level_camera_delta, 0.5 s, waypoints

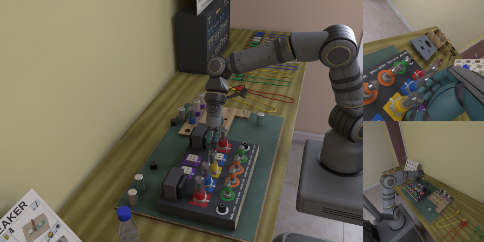R 64 636 829, -2 100 -2, -29 -2 -96, 30, tips 13 17 104, 17 60 104, 3 60 104. Base. Camera 781, -3 55 83, 100 5 0

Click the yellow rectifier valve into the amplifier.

R494472525502503498506t499499500i500503501m501505502 B500500500
